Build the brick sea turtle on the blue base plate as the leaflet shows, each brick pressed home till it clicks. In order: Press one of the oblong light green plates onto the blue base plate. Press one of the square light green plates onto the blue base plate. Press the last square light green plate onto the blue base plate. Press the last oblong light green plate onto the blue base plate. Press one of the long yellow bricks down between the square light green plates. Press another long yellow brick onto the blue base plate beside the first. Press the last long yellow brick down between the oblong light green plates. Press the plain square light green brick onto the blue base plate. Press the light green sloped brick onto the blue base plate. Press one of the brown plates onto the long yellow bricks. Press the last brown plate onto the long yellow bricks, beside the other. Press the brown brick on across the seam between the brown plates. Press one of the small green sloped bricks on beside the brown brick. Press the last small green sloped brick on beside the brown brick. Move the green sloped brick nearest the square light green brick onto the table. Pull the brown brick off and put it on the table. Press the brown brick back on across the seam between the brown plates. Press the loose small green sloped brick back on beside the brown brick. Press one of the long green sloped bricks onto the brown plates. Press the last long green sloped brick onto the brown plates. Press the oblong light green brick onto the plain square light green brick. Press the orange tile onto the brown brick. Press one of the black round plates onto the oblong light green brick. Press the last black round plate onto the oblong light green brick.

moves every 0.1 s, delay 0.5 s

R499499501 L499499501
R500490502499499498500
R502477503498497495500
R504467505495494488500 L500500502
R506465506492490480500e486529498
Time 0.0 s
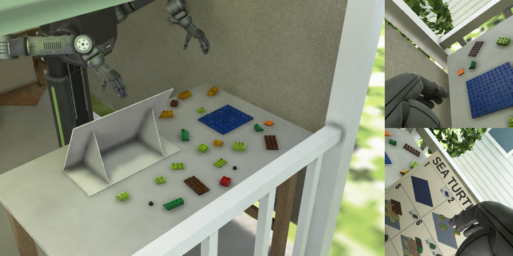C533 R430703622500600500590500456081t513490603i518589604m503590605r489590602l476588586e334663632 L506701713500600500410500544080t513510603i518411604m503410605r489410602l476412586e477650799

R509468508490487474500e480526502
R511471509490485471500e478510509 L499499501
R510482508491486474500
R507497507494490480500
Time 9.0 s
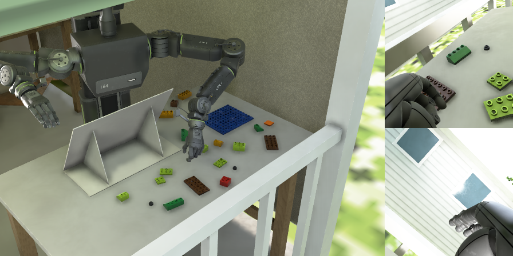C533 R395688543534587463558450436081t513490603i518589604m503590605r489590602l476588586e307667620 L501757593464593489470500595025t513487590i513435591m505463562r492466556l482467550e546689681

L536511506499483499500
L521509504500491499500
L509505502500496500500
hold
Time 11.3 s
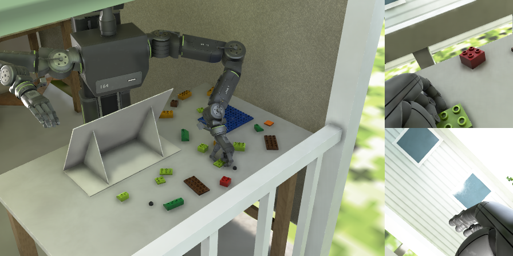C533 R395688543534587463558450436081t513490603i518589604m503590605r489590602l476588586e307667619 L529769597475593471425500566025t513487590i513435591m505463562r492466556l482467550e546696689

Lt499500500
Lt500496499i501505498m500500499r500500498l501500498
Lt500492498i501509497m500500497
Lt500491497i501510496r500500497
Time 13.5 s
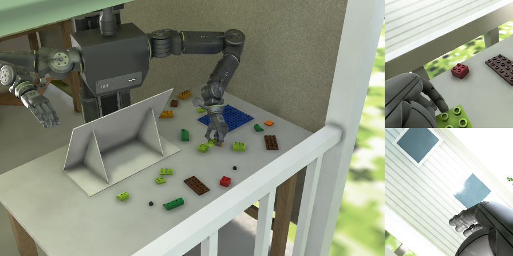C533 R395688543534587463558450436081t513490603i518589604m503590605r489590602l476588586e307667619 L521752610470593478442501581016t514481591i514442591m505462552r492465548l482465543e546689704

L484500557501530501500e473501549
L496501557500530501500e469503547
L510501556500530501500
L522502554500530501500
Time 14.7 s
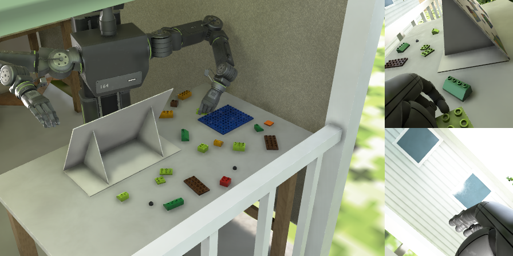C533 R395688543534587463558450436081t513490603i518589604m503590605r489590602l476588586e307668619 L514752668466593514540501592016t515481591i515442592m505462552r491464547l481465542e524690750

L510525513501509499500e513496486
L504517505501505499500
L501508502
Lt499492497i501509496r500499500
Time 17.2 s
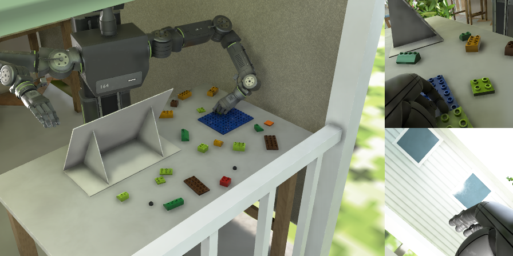C533 R395688543534587463558450436081t513490603i518589604m503590605r489590602l476588586e307668619 L533766692465587534575504566016t514481591i514441592m505462553r491464547l481465543e533686739

L499504502i501507497
L500505502t500495498i501508497
L500504501t500494498i501509497
Lt500492498i502510497
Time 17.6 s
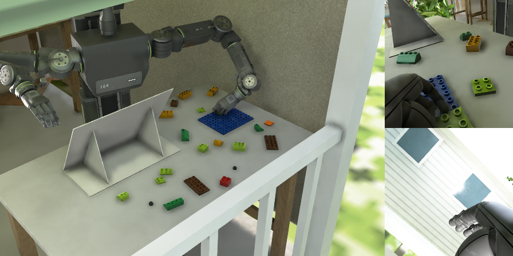C533 R395688543534587463558450436081t513490603i518589604m503590605r489590602l476588586e307668619 L533766692465587534575504566016t514481591i514441592m505462553r491464547l482465543e533686739

Li502511496
Lt500491497i502512496m500500499
Lt499491497
L499502502t499495499i500506498
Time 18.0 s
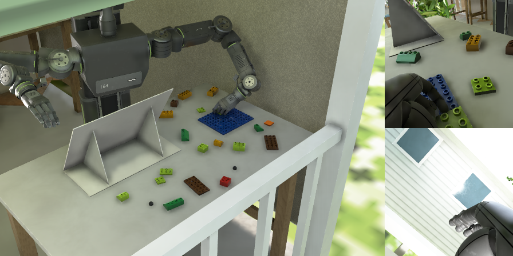C533 R395688543534587463558450436081t513490603i518589604m503590605r489590602l476588586e307668619 L533766692465587534575504566016t515481590i514441591m505462553r491464547l482465543e534686738

L500500501t499500500i500501500m500500501
L500499501t500501500i500499500m500500501
Lt500502500i500498500
L500498501t500503500i500497500
L499497500t500504500i500497500
L499494500499500499500t499503500i499497500m500501503r500501502l500501502
L499490501499499498500m500501505l500502503
L499489501498499496500m500501506r500502505l500502505
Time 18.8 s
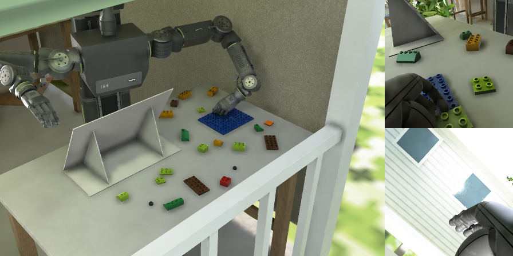C533 R395688543534587463558450436081t513490603i518589604m503590605r489590602l476588586e307668619 L533766692465587534575504566017t515481590i515441591m505462553r491464547l482465543e534686739

L500491500497499495500t499500500m500500505r500501503e493492508
L501495500496499494500t500495500i501506500m500500505r500501506l501500504
L500499500496499495500t500489500i501511500m500500503
L499501500497499495500t501489500
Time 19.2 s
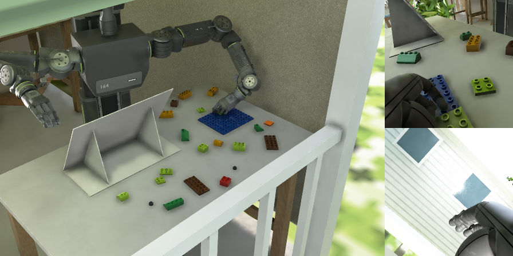C533 R395688543534587463558450436081t513490603i518589604m503590605r489590602l476588586e307668619 L533765692466588534575504566022t515485590i514437591m505462554r491464547l482465543e533686739

L499501500i500505500
L499502501499500498500t500504500
L500503501499500499500t500502499i501504498m500500498r500500499l500500499
L500504501t500502500i500501500m500500501r500501500l500501500
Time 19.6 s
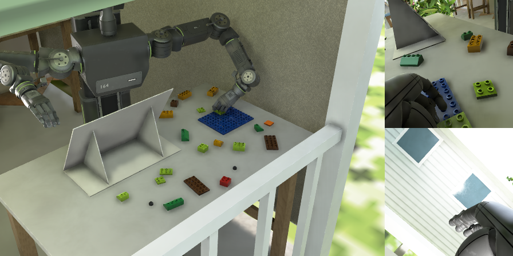C533 R395688543534587463558450436081t513490603i518589604m503590605r489590602l476588586e307668619 L533762691471591530574501567019t514483590i514439591m505463562r491466554l482467549e530684743

L500505500t500498500m500500501
L499505500t500496500m500500501r500500501l500500501
L499505501t500497499i500503499r500499500l501500500
L499506501t500494498i501507497m500500497r500500498l501499498
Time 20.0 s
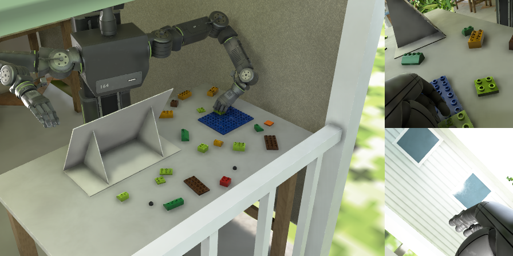C533 R395688543534587463558450436081t513490603i518589604m503590605r489590602l476588586e307668619 L533763691474592528574500568009t514477590i515446592m505463562r491466555l482467550e530683744

L500507501t501492497i502510496
L500508501i501507497m500500497r500500497
L500509501t500496500i500502500m500500497l500500498
L500509501t499500503i499496503r500500498
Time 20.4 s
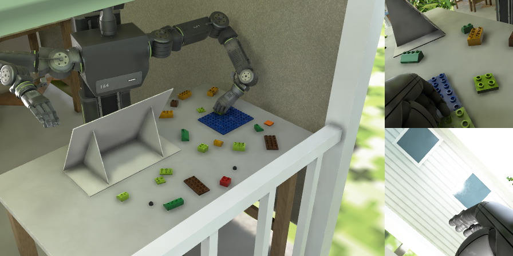C533 R395688543534587463558450436081t513490603i518589604m503590605r489590602l476588586e307668619 L533765691475593528574500568006t515475590i515448591m505464562r491467556l482467550e530683743

L500509501t499502503i499495504m500500497r500500498l500500498
L500509501t498504504i499494504r500500498l500500498
Lm500499498r500499498
Lt498505505i498493505m500499500l500499499
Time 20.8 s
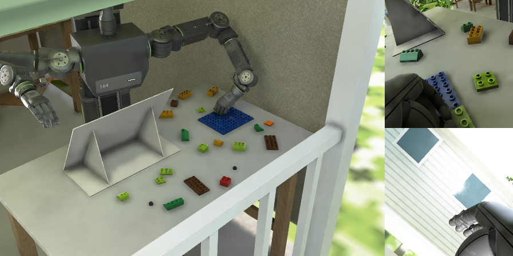C533 R395688543534587463558450436081t513490603i518589604m503590605r489590602l476588586e307668619 L533766691475593528574500568000t516468586i517457586m505464559r492466553l482467548e531684742

Lm500500501r500499500l500500501
Lt498506505m500500503r500500502
Ll501501502
L500505501i498492505m500500503r500500502l501500502
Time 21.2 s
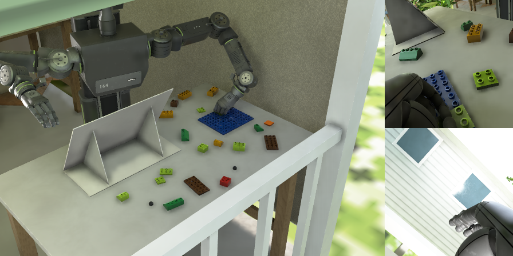C533 R394688543534587463558450436081t513490603i518589604m503590605r489590602l476588586e307668619 L533767691475593527574500568000t517467585i517456586m505463555r492466550l482466545e531684742

L500500501r500500502
L500496501l500500501
L500494501t498507504i499493504m500500502r500500502l500500501
L497489502500500500500t498506503i499495503l500500501
L494480503500501500500t499504501i499497501m500500502r500500502l500500501
L485476505500505500500t499505501i499495501m500500502l500500501e490488511
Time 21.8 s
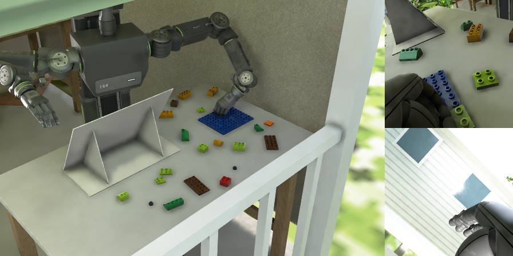C533 R394688543534587463558450436081t513490603i518589604m503590605r489590602l476588586e307668619 L533766691475593527574500568000t517468586i516454587m505463559r492466553l482467548e531684742

L472480509500512500500t499509500i499490500e492483507
L461489512500517500500t499511500i499489500l500500501e495480502
L456497513500520501500e497483501
L459503512500518501500
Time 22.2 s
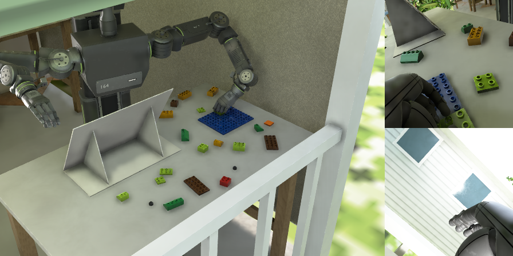C533 R395688543534587463558450436081t513490603i518589604m503590605r489590602l476588586e307668619 L533763691475593527574500567007t515475590i515447591m505463561r492466555l482467549e529683744

L468508509500514501500
L480509506500508501500
L490506503
hold
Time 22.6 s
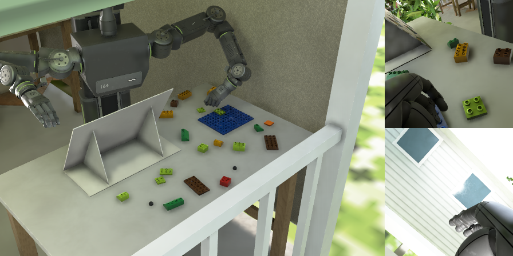C533 R395688543534587463558450436081t513490603i518589604m503590605r489590602l476588586e307668619 L521758695481593531585499553023t514485591i514436592m505463563r492466555l482467550e526676747

L499501501
hold
hold
hold
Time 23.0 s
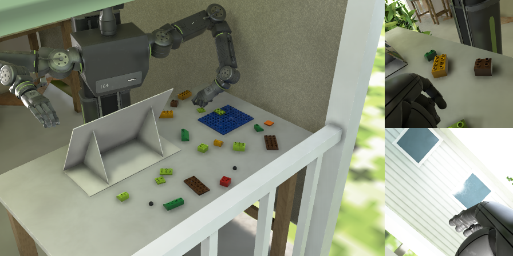C533 R395688543534587463558450436081t513490603i518589604m503590605r489590602l476588586e307667619 L513760697484593534591500542025t513487590i513435592m505463563r492466555l482467550e527676746

hold
hold
L499501500
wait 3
L500513502500501500500
L500526502
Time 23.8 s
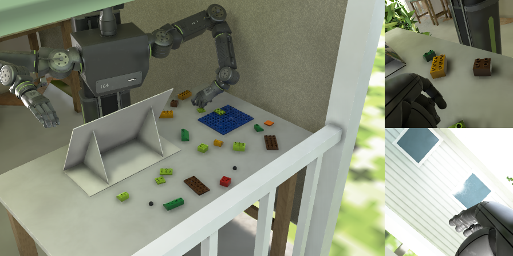C533 R395688543534587463558450436081t513490603i518589604m503590605r489590602l476588586e307667619 L513761697484593534591500542025t513487590i513435592m505463563r492466555l482467550e527676746

L500528502
L500519501
L499509501500500499500
hold
